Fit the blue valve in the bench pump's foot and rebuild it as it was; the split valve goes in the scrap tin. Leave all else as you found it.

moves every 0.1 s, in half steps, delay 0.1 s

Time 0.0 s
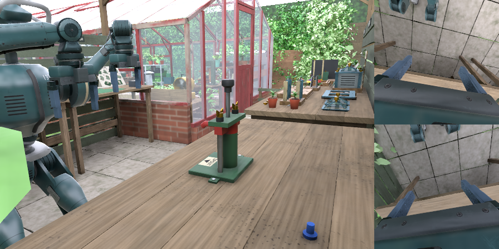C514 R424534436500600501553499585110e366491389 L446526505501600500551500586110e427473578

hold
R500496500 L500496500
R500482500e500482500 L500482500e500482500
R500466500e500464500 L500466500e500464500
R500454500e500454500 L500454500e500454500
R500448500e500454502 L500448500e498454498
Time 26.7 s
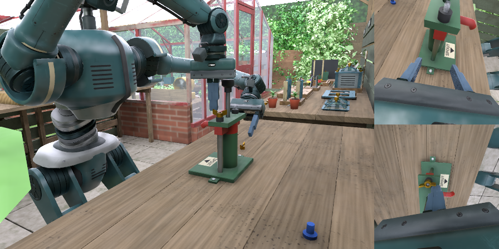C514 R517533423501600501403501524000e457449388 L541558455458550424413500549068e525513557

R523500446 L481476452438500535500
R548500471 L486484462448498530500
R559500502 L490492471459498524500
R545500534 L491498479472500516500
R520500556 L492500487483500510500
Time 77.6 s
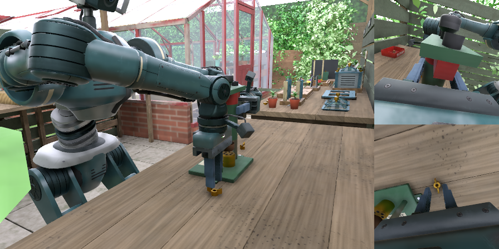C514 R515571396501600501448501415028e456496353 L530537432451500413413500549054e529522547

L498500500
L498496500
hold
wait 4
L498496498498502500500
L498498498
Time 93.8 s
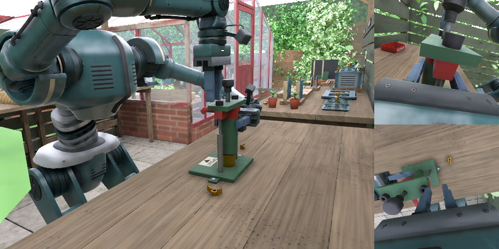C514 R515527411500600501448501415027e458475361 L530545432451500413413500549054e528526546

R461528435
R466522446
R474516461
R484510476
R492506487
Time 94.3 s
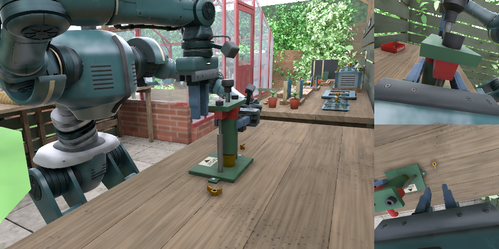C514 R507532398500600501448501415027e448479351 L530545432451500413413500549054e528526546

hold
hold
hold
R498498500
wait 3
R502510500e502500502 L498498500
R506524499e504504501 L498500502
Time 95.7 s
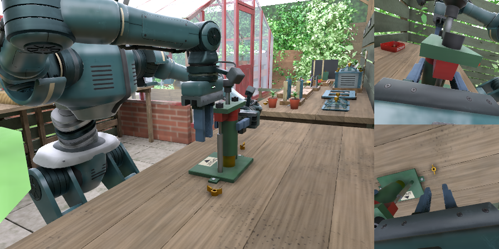C514 R511549396500600500448500415027e453488352 L530547432451500413413500549054e528527546

R518584499500498498500
R512570498
R506556499
R504538499
R500522500500500500500
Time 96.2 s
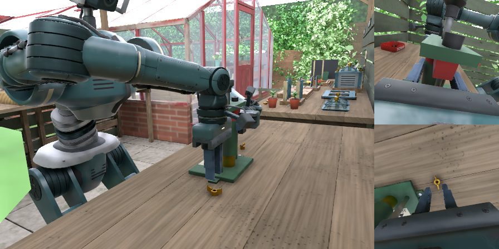C514 R515569396500600500449500414027e456497353 L530547432451500413413500549054e528527546

hold
hold
hold
R500500500
hold
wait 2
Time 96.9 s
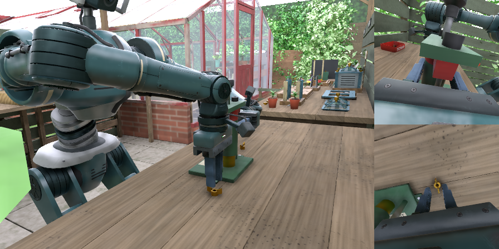C514 R516571396500600500449500414027e456498353 L530547432451500413413500549054e528527546

R498506500
R498514500 L500496498
R498520498 L500498498
R498522498 L500502500
R498518500
R500512500
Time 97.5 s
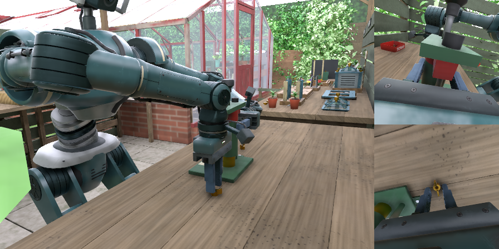C514 R515576395500600500449500414027e457501353 L530548432451500413413500549054e528527545

hold
hold
R498498500500498500473
hold
hold
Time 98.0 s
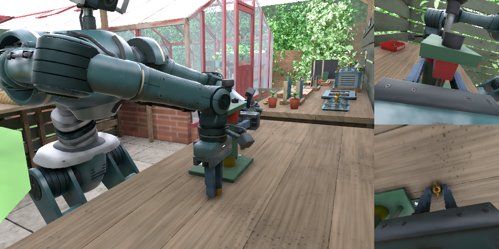C514 R515577395500600500449500414023e457501353 L530548432451500413413500549054e528527545

hold
hold
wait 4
L500496500
hold
hold
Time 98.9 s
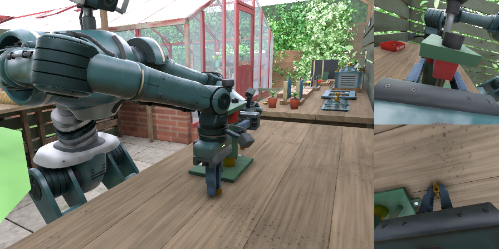C514 R515577395500600500449500414016e457501353 L530548432451500413413500549054e528528545

hold
L500496500
L500500500
L500504500
L500506500
L500506500
L500504500
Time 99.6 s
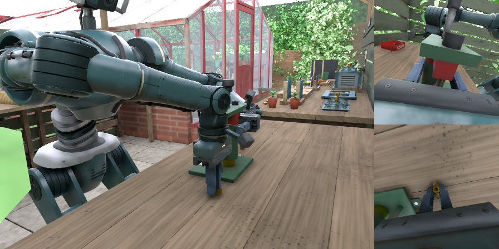C514 R515577395500600500449500414016e457501353 L530551432451500413413500549054e528529545

L500504500
L498504500
L498506500
L498506500
L498506500
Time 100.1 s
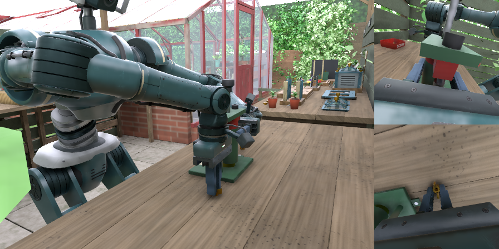C514 R515577395500600500449500414016e457501353 L530554432451500413413500549054e528530544

L498504500
L498502500
L500500500
L500500500
L498500500
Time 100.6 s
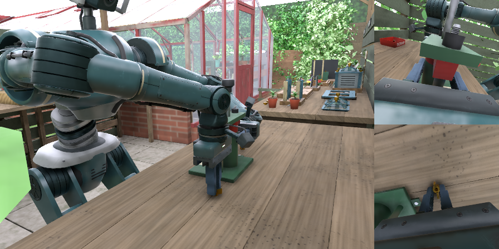C514 R515577395500600500449500414016e457501353 L530556432451500413413500549054e527531543

L498500500
L498496500
hold
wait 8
R500488500 L500496500498500500514
R500474500 L500500502500500500500
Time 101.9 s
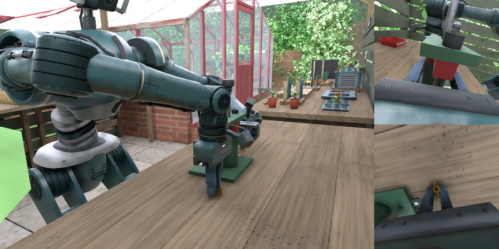C514 R515576395500600500449500414016e457501353 L530556432451500413413500549054e527531543

R498450500500498500500 L505500509
R500428500500492500500 L511506523
R500408500500474500500 L524502543502500500500
R500400502500454500500 L535502560504500497500
R499406508500436500500 L540498567511500494500
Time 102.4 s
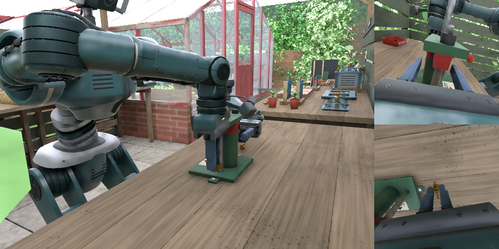C514 R515556396501600501467501406016e454491352 L535556441451502413413500549068e526529548

R500416514500424502500 L536496566521500489500
R499428520500418502500 L528500557534500481500
R499440522500416500500 L523506549545502473500
R501448524500416498500 L521514546554502466500
R502452528500418500500 L516522544561500463460
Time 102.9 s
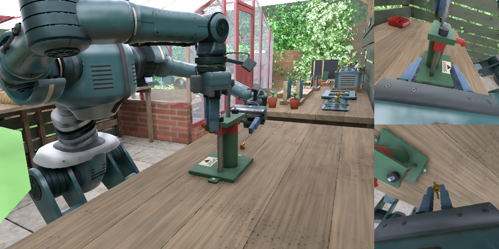C514 R515537401500600501540500408016e456485355 L542556456455540420413500549068e524516557

R505456534500418500500 L514524544565500461500
R509462537500418500500e520482525 L515526546565502461500
R514472542500420500500 L517526546565500461500
R517482550500426500500 L519526546565500461500
R519492550500434500500 L519526546561500463500e522478473
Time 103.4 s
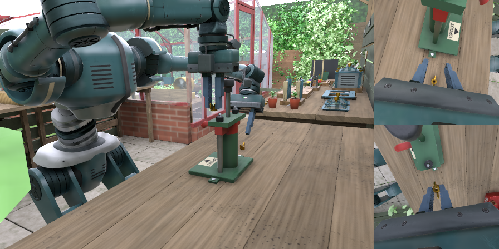C514 R518528412500600500592500460016e462482363 L546563468478589461414501550030e526507556

R521498546500444500500 L516526542556500466500
R517506538500456500500 L515528536546500471500
R512514529500468500500 L512530527537500479500
R506516515502484500500 L506526515522500487500
R503514506502494498500 L501520506509502495500
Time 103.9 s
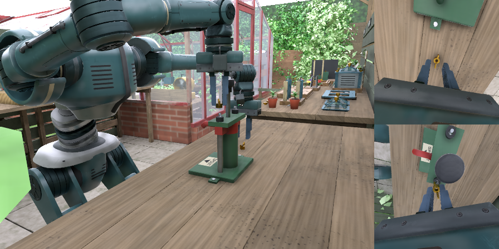C514 R522530421500600501600500496016e468484369 L549570476500600498414501550028e531505549

R500508500
hold
L500500500500500500500
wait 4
L500502500
R502500500
hold
